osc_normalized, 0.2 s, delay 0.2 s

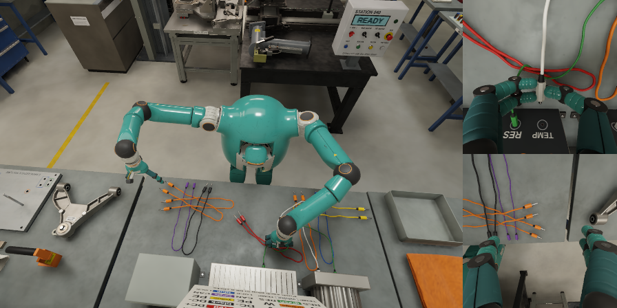R 343 -502 1083, -1 0 -100, 0 -100 0, 126, tips 0 -75 146, 12 74 147, -12 74 147. L 529 118 886, 5 -2 -100, 7 100 -1, 8, tips 0 14 128, 12 -11 130, -12 -11 130. Base. Camera 825 -68 1972, -60 -5 -80, -8 100 0

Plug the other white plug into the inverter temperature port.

[0.000, 0.000, 0.000, 0.000, 0.000, 0.000, -1.00, 0.000, 0.000, 0.000, 0.000, 0.000, 0.000, 0.000, 0.000, 0.000, 0.139, -0.004, -0.035, 0.000, 0.000, 0.000, 1.00, 0.000, 0.000, 0.000, 0.000, 0.000, 0.000, 0.000, 0.000, 0.000, 0.000, 0.000, 0.000]
